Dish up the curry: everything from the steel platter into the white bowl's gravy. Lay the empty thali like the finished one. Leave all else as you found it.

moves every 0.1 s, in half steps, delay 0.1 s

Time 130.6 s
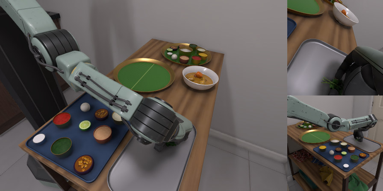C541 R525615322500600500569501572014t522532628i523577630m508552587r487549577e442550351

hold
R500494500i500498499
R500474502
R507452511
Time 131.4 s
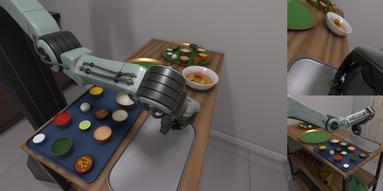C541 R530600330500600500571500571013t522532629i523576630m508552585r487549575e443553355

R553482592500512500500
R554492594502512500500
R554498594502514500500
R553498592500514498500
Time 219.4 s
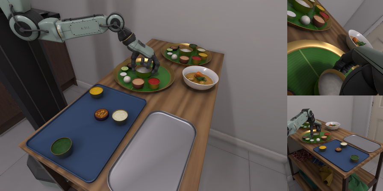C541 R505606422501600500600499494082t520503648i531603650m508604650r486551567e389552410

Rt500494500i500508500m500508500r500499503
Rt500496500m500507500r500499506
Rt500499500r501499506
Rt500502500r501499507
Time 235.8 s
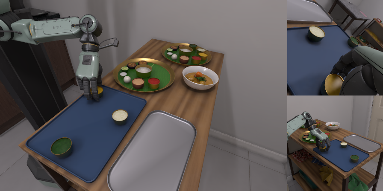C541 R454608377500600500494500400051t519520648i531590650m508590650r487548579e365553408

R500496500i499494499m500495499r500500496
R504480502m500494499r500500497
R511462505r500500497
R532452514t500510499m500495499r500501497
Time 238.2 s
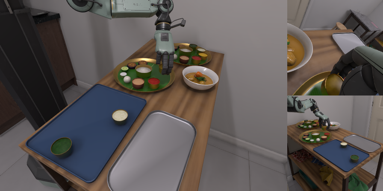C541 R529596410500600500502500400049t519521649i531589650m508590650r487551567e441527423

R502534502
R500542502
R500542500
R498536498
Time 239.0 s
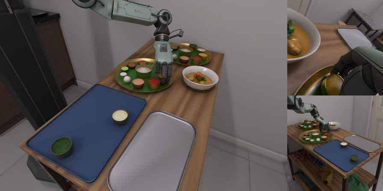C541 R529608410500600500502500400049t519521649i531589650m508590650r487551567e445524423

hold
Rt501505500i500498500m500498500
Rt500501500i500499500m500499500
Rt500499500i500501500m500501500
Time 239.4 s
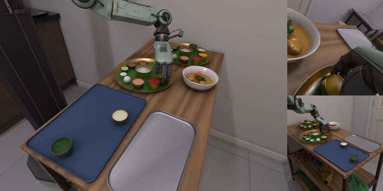C541 R529608410500600500502500400050t520520649i531589650m508590650r487551567e444524423

hold
Rt500499500i500501500m500501500
Ri500501500m500501500
Rt500495500i500505500m500505500r500500501
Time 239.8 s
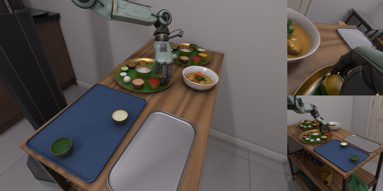C541 R529608410500600500502500400053t520519649i531591650m508591650r487551567e444524423

Ri500506500m500506500r500498506
Ri500505500
Rt500499500r500499506
R500500500r500499506
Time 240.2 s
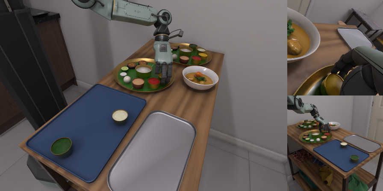C541 R529608410500600500502500400064t519514649i531597650m508597650r487549573e444524423

Rr500499506
hold
hold
R500490500
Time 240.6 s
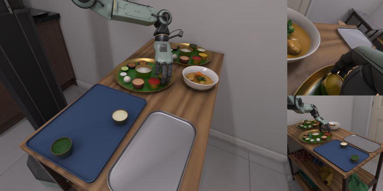C541 R529608410500600500502500400064t519514649i531597650m508597650r487548579e444524423

R500470500
R495454493
R484446482
R472450471500498500500
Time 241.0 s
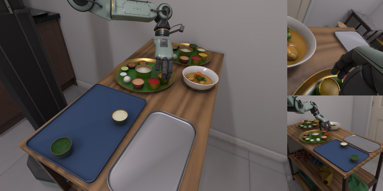C541 R529601409500600500503500400064t519514649i531597650m508597650r487548579e442527423

R461464456500494500500
R451476445500492502500
R442486438500488502500
R435494429498482500500
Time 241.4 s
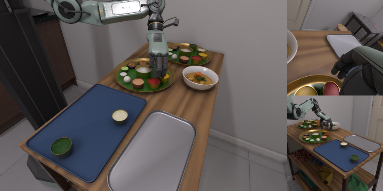C541 R520593400500600501508501400064t519514649i531597650m508597650r487548579e430536417

R430500424498478500500
R428500422500478500500
R428500422500478500500
R428502422498478500500
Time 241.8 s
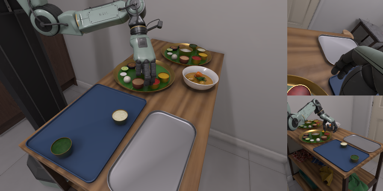C541 R504592383500600501524501403064t519514649i531597650m508597650r487548579e410547410

R428502422498478500500
R428502424498478500500
R428502422498478500500
R428500422498478500500
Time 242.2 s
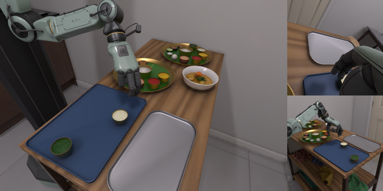C541 R488593366500600501541500409064t519514649i531597650m508597650r487548579e391552406

R430500424500478500500
R430500424500478500500
R430500424498480500500
R433500428498480500500
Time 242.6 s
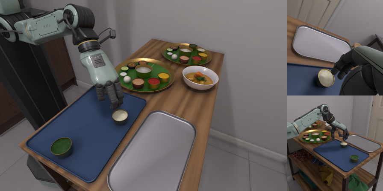C541 R473592349500600501556501417064t519514649i531597650m508597650r487548579e377553407

R435502431498480500500
R435502431498480500500
R435500429498480502500
R435500429498480502500
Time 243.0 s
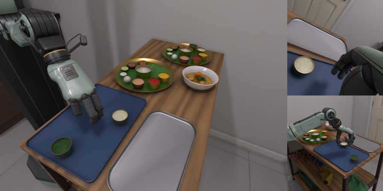C541 R458593333500600501568500427064t519514649i531597650m508597650r487548579e373553409

R437500429498480500500
R437502429498484500500
R438504433500490502500
R451506447
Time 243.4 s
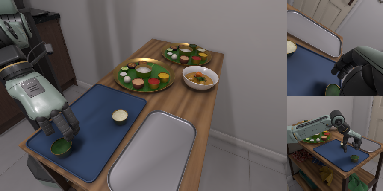C541 R444593317501600501578500437064t519514649i531597650m508597650r487548579e375553406

R467508464498498502500
R484506482
hold
R500500502
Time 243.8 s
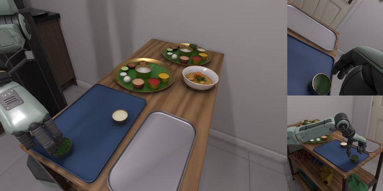C541 R437594310500600500579500438064t519514649i531597650m508597650r487548579e377553402

hold
Rt500499500i500502500m500502500
R510506501t500498500i500503500
R521516504i500502500m500502500
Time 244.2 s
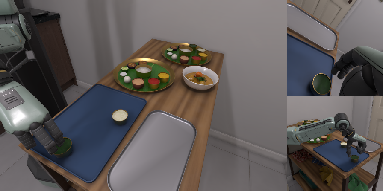C541 R438594311500600500579500438065t519514649i531598650m508598650r487548579e377553402

R527530503500502500500
R527540503500502498500
R516542502
R506540501
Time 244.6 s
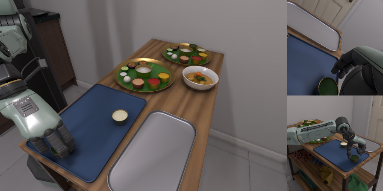C541 R443602311500600500578500437068t519513649i531599650m508600650r487548579e377553402

R500532500
R500524500
R500512500
R500504500
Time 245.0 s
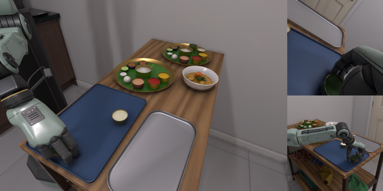C541 R443608311500600500578500437068t519513649i531599650m508600650r487548579e377553402

hold
hold
Rt500501500i500498500m500498500
Rt500504500i500495500m500495500
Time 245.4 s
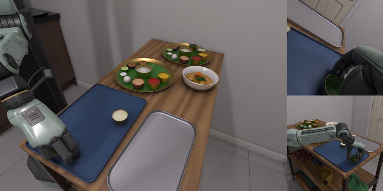C541 R443608311500600500578500437068t519513649i531599650m508600650r487548579e377553402

Ri500495500m500495500
Rt500504500i500495500m500495500
Rt500504500i500495500m500495500
Rt500504500i500495500m500495500
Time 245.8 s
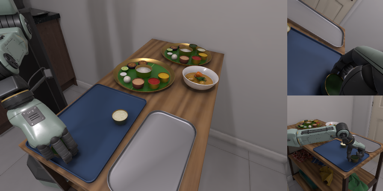C541 R443608311500600500578500437057t519517649i531593650m508593650r487548579e377553402

Rt500504500i500495500m500495500
Rt500504500i500495500m500495500
Rt500501500i499500500m500499500
Rt500505499i499499500m500498499r500500499
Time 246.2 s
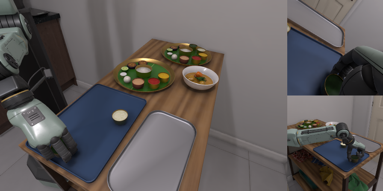C541 R443608311500600500578500437051t519519649i531588650m508589650r487548579e377553402

Rt501510498i500497499m500497498r500500497
Rt501511498i500495499m500495498r500500496
R500498502t500510499
R502482504t500510499i499494499m500494499r500500497
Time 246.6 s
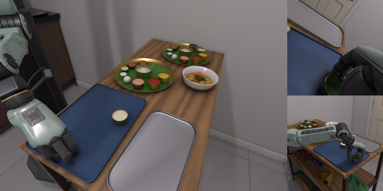C541 R443608311500600500578500437049t520521648i531589650m508589650r487548576e377553402

R505462507r500500497
R515450526r500500497
R528448551r500501497
R543458571500502500500
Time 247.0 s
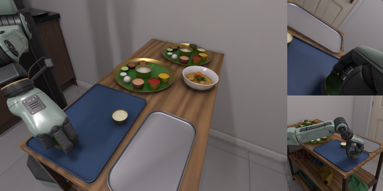C541 R446600316500600500578500437049t520520649i531588650m508589650r487549572e377553404

R551474587r500501497
R553486590500502500500
R553494590502504500500r500501498
R553498592502504500500
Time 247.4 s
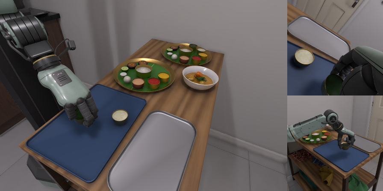C541 R457595334500600499577500436049t519520649i531588650m508589650r487550569e372553410

R553500592502504500500r500502499
R553500590
R553502592502502498500
R553502592502504498500
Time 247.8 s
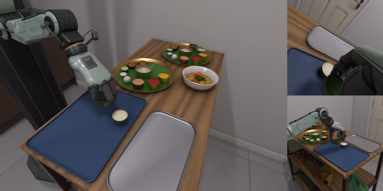C541 R469595355500600499575500433049t519520649i531588650m508589650r487552568e369553411

R553500592502504500500
R553498590502504500500
R553498590
R553500592502502500500
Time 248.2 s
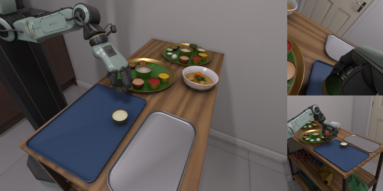C541 R481595375500600499572500431049t519520649i531588650m508589650r487552568e372553408

R553500592502504500500
R553500592502504500500
R553500590502504500500
R553498590
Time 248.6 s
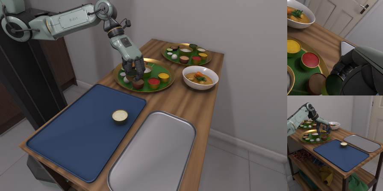C541 R493595396500600500570500429049t519520649i531588650m508589650r487552568e382553408

R553498592502502500500
R553498592502504500500
R551498591500504500500
R551498591500504500500
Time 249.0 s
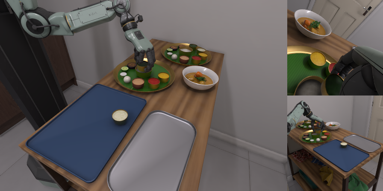C541 R505595416500600500568500427049t519520649i531588650m508589650r487552568e397551413

R553500590
R551500589502502500500
R546502583
R536504564
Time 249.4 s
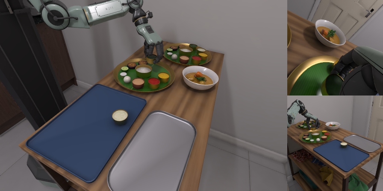C541 R516595436500600499566500425049t519520649i531588650m508589650r487552568e412545423

R525506541
R512504519
hold
R498498498
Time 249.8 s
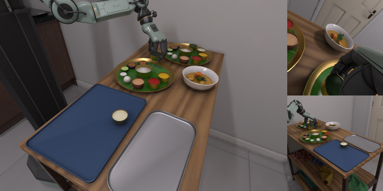C541 R521596444500600500566500425049t519520649i531588650m508589650r487552568e419540429

hold
R500500500
R500514500
R502528498
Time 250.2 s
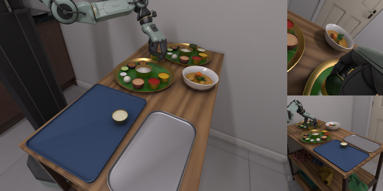C541 R521597444500600500566500425049t519520649i531588650m508589650r487552568e419541428

R500538498
R500540500
R500536500
R500526500
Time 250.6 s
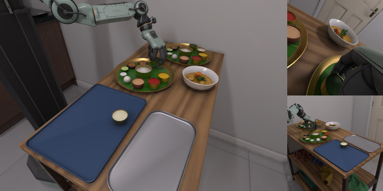C541 R521605444500600500566500425049t519520649i531588650m508589650r487552568e420540429

R498514500
hold
hold
hold
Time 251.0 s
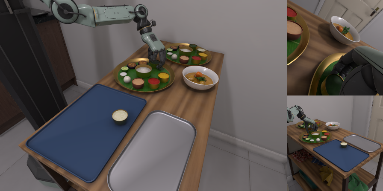C541 R521608444500600500566500425049t519520649i531588650m508589650r487552568e420540429

Rt500509499i500496500m500496499
Rt500503500i500499500m500498500
Rt500499500i500501500m500501500
hold
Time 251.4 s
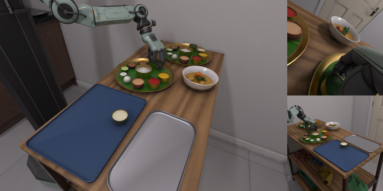C541 R521608444500600500566500425050t519520649i531589650m508589650r487552568e420540429

Rt500499500i500501500m500501500
Ri500501500m500501500
Rt500498500i500503500m500503500
Rt500494500i500507500m500507500r500499503
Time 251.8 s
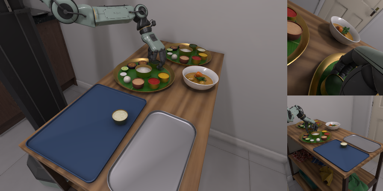C541 R521608444500600500566500425053t519518649i531590650m508591650r487552568e420540429

Rt500493500i500508500m500508500r500497507
Rt500496500i500506500r500497508
Rr500498507
Rr500500505
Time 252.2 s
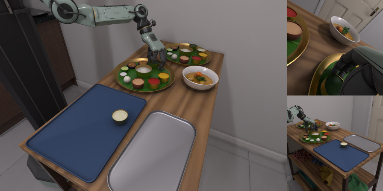C541 R521608444500600500566500425068t519512649i531599650m508599650r487549575e420540429

Ri500501500r500500503
hold
R500498500
R500482498
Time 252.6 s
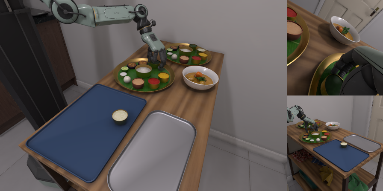C541 R521608444500600500566500425068t519512649i531599650m508599650r487548579e420540429

R499460492
R491442473500498500500
R480434450500494500500
R472444431500482500500
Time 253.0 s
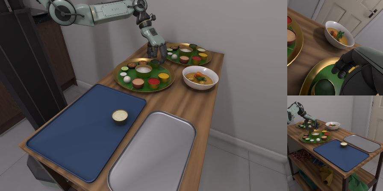C541 R519598440500600500567500426068t519512649i531599650m508599650r487548579e418542427

R468462417500470500500
R467480411500464500500
R467492411500464500500
R467498413498464500500
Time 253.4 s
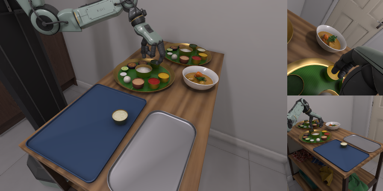C541 R513591422500600501582500443068t519512649i531600650m508599650r487548579e405548416

R467500413498464500500
R467500413500464500500
R467500413500464500500
R467502413500464500500
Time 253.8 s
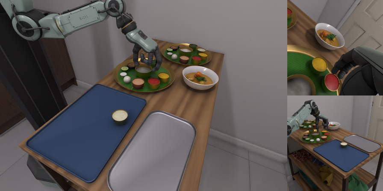C541 R505591403500600501595500468068t519512649i531600650m508599650r487548579e392552408

R467502413498464500500
R467500413498464500500
R467500413498464500500
R467502413500462500500
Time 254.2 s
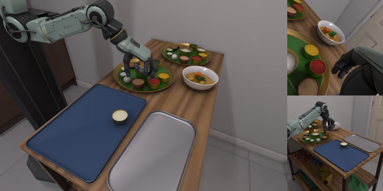C541 R498591384500600500600500496068t519512649i531600650m508599650r487548579e387552404

R467502413500462500500
R467500413498464500500
R468500415498464500500
R470500415498464502500
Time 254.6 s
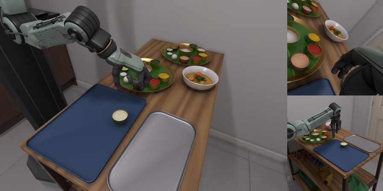C541 R491591365501600500597499525068t519512649i531600650m508599650r487548579e390552398

R467502413498464502500
R467504411500468502500
R467508411500476502500
R474514431498486500500
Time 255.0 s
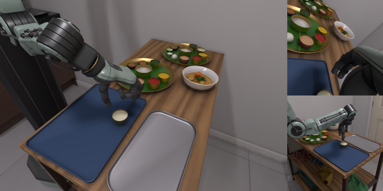C541 R483591345501600501587499548068t519512649i531600650m508599650r487548579e397548386

R483518456
R492512481
hold
hold
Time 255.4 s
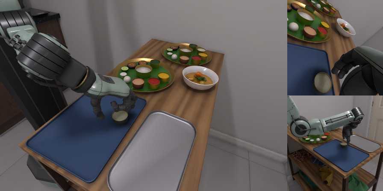C541 R480594337501600500585499552068t519512649i531600650m508599650r487548579e399546380

R502500500
R502500500
R505506509500498502500
R509514521500494502500
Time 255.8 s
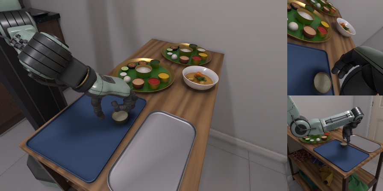C541 R480594337501600500585499552068t519512649i531600650m508599650r487548579e399546380

R514528529500488500500
R514540529500486500500
R508542517
R503538506500498500500
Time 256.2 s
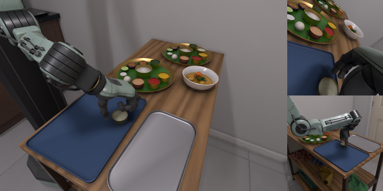C541 R483601343500600500581500559068t519512649i531600650m508599650r487548579e401546381

R500532502
R500524500
R500514500
hold
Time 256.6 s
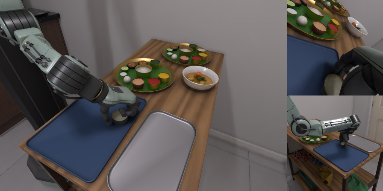C541 R483608343500600500581500559068t519512649i531600650m508599650r487548579e401546381

hold
Rt500501500i500499500m500498500
Rt500505500i500495500m500495500
Rm500495500
